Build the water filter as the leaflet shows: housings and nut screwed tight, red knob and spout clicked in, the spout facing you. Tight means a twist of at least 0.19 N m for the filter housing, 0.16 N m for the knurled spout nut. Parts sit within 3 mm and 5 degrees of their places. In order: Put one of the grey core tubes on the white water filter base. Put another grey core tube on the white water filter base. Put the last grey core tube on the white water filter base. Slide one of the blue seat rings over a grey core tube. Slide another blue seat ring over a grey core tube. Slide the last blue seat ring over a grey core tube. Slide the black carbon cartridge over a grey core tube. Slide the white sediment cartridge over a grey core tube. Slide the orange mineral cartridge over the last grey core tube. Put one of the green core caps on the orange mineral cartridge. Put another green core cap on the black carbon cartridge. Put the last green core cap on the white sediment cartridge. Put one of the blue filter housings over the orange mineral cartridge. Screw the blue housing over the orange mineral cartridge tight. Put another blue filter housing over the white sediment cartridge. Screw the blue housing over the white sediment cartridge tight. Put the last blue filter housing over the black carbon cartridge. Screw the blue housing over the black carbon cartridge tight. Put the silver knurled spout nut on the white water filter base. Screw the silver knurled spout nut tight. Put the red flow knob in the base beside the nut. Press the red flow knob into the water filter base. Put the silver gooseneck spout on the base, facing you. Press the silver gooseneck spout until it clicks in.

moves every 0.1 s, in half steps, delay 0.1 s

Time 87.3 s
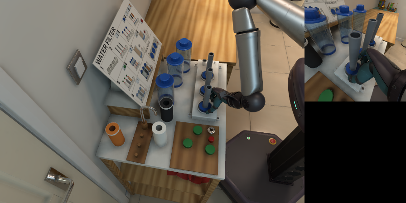C555 R543703382447585496494501600040t514508624i514583625m506544565r490542557l479541552e565595414

R503494501t501501500i501501500m500500506r500499503l500499503
R503476501m500500505r500500502
R503450501m500499504l500500502
R502418499i500499500r500500502
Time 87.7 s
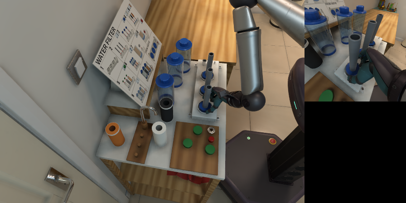C555 R543701382448585496494501600042t515508624i515586625m506544573r490541562l478540556e565594414

R502392499m500500501r500500502e558394504
R502376499r500500502l500500502e578376499
R503370501r500500502e596370496
R502374499e604372484
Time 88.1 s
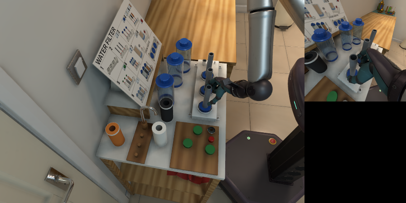C555 R543683382448585496494501600042t515508624i515586625m506544574r490541564l478540558e574578414

R502384499r500499501l500499501e607384479
R502404499r500499501e596406477
R502428499e577432479
R502458499
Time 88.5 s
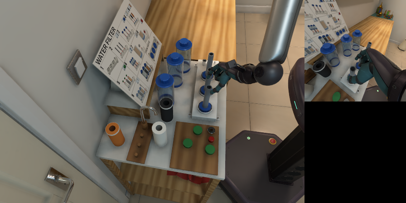C555 R543664382448585496494501600042t515508624i515586625m506544574r490540566l478539560e591557411

Rl501500500
hold
R501498502
hold
hold
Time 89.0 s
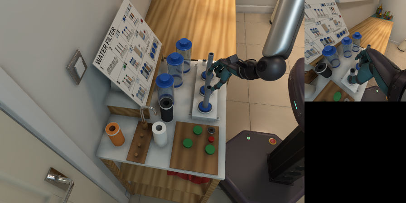C555 R543660382448585496494501600042t515508624i515586625m506544574r490540566l479539560e597552410

hold
Rt500498501i501503501m500500505
Rt500492501i503510501m499505523
Rt500485500i506513501m498522542
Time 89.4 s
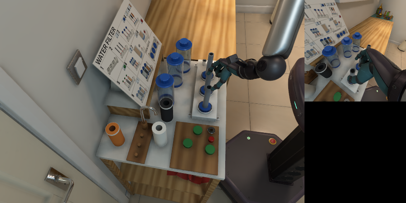C555 R543660382448585496494501600044t515507625i516588626m506543577r490540566l479539560e598552410

Rt500483498i506516498m499554544
Rt500487498i506511498m500553528
Rm502541509
Rm502519500
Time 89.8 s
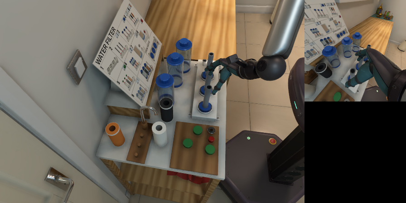C555 R543660382448585496494501600096t515489623i523605624m505594626r490540566l479539560e598552410

hold
R500496500
R493484498
R482472497502494499500t500501500i500499500m500499500
